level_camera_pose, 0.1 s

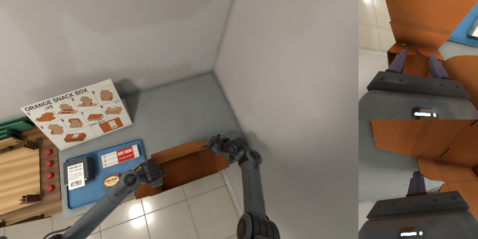R 147 923 235, -51 82 27, -60 -11 -80, 0. L -108 899 62, 0 100 0, -32 0 95, 60. Base. Head 12 68. Camera 977, 0 93 38, 100 0 0
R537731309449582527440489420000 L473725265500600500468500595060 B500500500 E500500

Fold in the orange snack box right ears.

R538731304463588529425491434000 L473727265500600500468500595061 E499500
